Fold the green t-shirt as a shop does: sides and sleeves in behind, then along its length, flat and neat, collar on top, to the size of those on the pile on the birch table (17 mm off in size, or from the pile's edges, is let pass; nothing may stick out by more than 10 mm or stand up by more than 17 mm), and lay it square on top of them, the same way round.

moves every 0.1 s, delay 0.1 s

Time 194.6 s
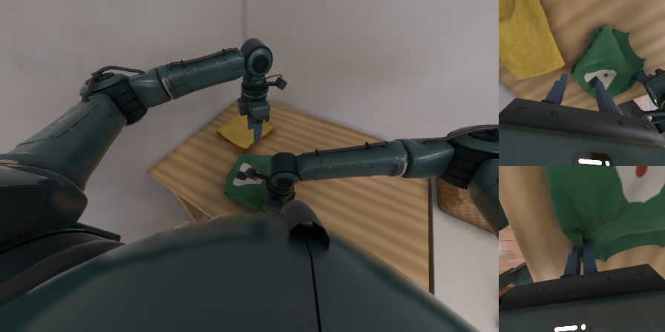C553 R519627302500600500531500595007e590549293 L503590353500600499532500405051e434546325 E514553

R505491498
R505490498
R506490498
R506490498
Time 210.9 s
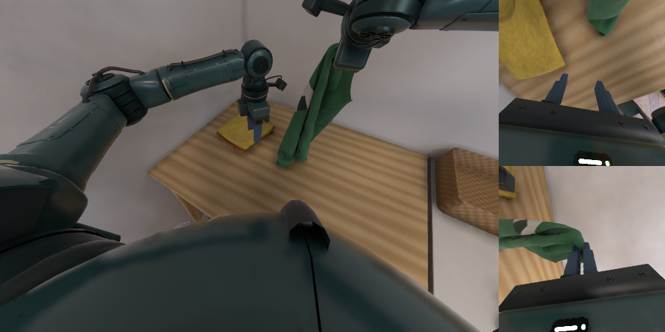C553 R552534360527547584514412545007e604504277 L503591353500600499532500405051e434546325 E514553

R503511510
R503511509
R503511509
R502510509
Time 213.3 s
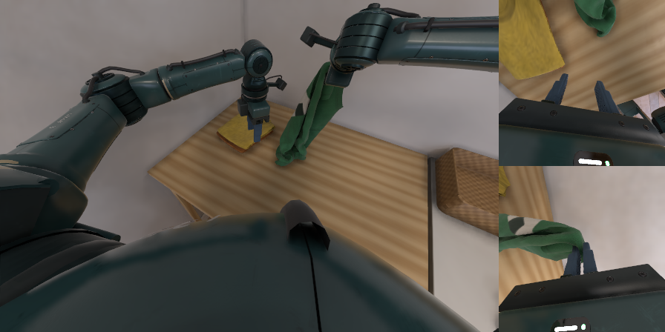C553 R558548372528547584515412545007e603513282 L503591353500600499532500405051e434546325 E514553

R511502501
R511502501
R512502502e506500495
R514502502e507499494
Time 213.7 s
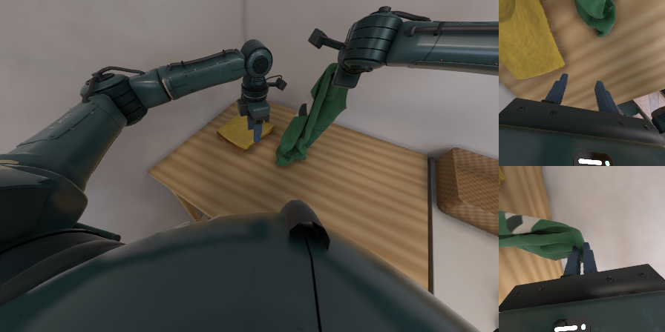C553 R562548373528547584515412545007e606514281 L503591353500600499532500405051e434546325 E514553

R515502501
R515502501
R515503502
R516502502501500500500
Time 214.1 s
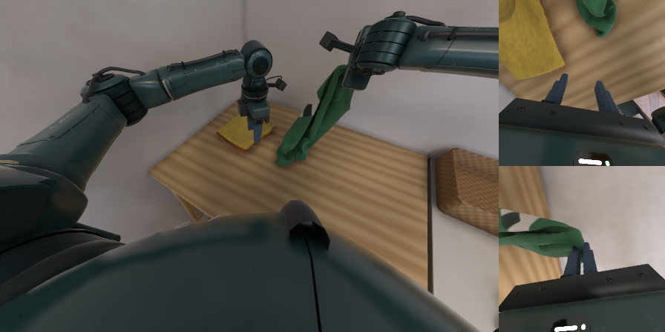C553 R569550374528547584515412545007e609514278 L503591353500600499532500405051e434546325 E514553

R516502502
R515502501
R514503501
R514503501
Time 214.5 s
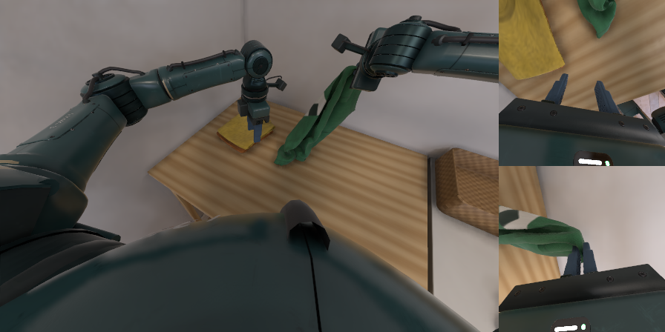C553 R575551375528547584515411544007e613516275 L503591353500600499532500405051e434546325 E514553

R513502502
R512502501
R511502501
R509501501
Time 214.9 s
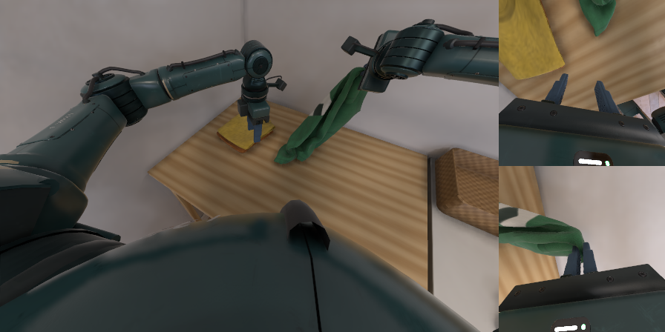C553 R581552375528547584515412544007e615518273 L503591353500600499532500405051e434546325 E514553

R508501501
R506501501
R504500500
R502500500
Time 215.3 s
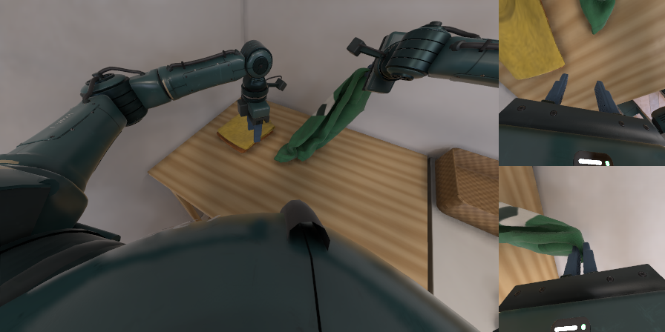C553 R584552376528547584515412544007e617518272 L503591353500600499532500405051e434546325 E514553

R501500500500499500500
Re499496499
hold
R499499500
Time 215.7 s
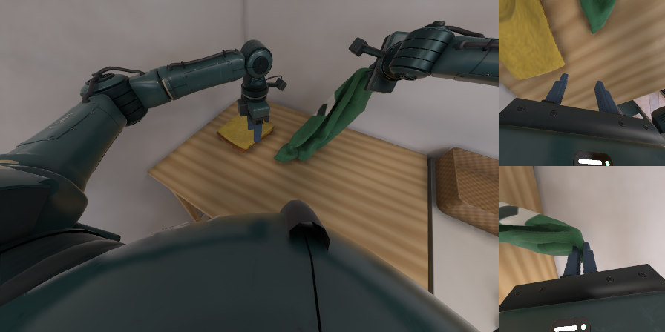C553 R585552376527547584514412544007e617517271 L503591353500600499532500405051e434546325 E514553

hold
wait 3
L503501499501500499495
L507501497501499499500
L510501496501498499500
